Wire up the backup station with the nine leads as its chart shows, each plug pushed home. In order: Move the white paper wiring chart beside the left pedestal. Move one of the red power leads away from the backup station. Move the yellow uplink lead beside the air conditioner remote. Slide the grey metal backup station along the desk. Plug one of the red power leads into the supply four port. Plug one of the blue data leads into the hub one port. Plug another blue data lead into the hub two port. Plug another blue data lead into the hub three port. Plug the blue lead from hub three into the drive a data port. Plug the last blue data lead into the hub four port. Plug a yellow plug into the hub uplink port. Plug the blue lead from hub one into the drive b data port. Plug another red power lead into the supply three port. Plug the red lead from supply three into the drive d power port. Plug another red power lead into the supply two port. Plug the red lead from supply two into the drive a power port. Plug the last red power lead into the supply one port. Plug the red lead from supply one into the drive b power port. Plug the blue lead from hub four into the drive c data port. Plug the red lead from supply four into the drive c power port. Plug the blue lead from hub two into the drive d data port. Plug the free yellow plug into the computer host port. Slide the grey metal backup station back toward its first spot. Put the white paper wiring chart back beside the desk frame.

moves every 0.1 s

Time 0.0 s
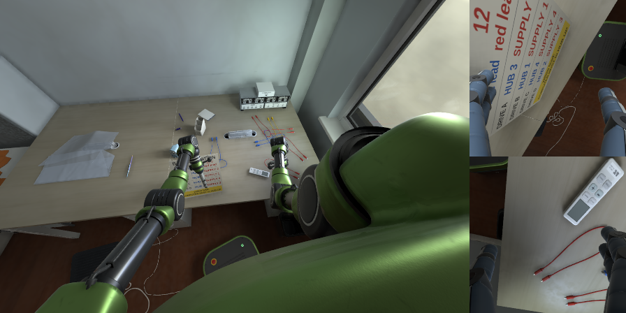C557 R568729368500600500454500589126t500425646i512574647m488574647e549651301 L451709353500600500545500411126t500575645i512426647m488426647e445628286 E474557

R500499499 L500499498
hold
hold
hold
hold
L499499498
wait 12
R499497500502500500500t500501500i500499500m500499500 L498498500502500499500t500499500i500501500m500501500
R500487507508498502500t500509500i500491500m500491500 L488495507507500497500t500491500i500509500m500509500
R501476516515496504500t500512500i500488500m500488500 L476491516515501494500t500488500i500512500m500512500
R500462522523494507500t500511500i500489500m500489500 L462484522522502492500t500489500i500511500m500511500
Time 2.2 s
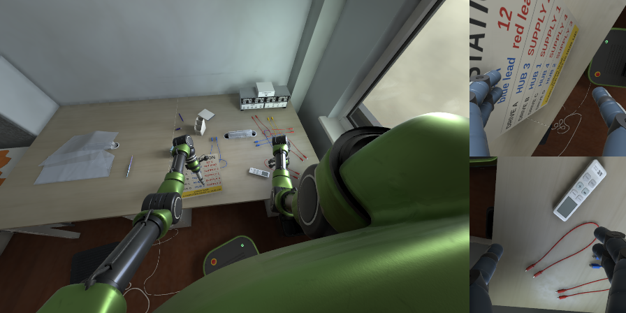C557 R568725371497600508453492588115t500433646i512565647m488565647e549652297 L447708356503600508545505411116t500567646i512434647m488434647e442631283 E474557

R499450525529492509500t500510499i500490499m500490499 L453476523528504492500t500489500i500511500m500511500
R497440522532489510500t500511500i500489500m500489500 L446468520532505494500t500489500i500511500m500511500
R494433518534486510500t500511500i500489500m500489500 L444461514535507496500t500489500i500511500m500511500
R492430513535485509500t500512500i500488500m500488500 L444456506535508499500t500489500i500511500m500511500
R489428509535484508500t500511497i500489496m500489496 L445452498535509502500t500489497i500511496m500511496
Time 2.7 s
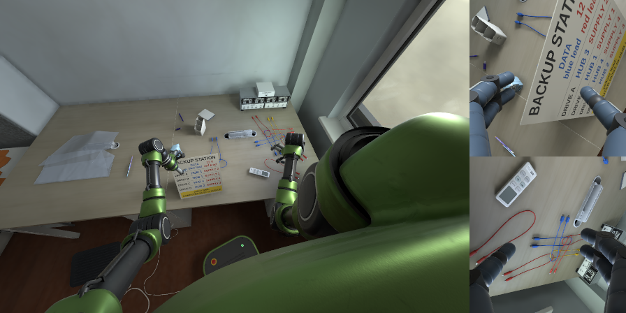C557 R565695383475580555443442558079t500451646i512547647m488547647e549656282 L422691366515581557538548421080t500549646i512452647m488452647e433642267 E474557

R488427505535483506500t500511492i500489491m500489491 L448448489534510506500t500489493i500511492m500511492
R486427503534482504500t500513486i500487485m500487485 L451446482534511509500t500488487i500513486m500513486
R486427501534483501500t500512487i500488488m500488488 L456445475532511513500t500488486i500512487m500512487
R486427501533484499500t500511491i500489492m500489492 L460445470531511517500t500489490i500511491m500511491
R487427501533485495500t500510496i500490497m500490497 L464445465529511521500t500489496i500510497m500510497
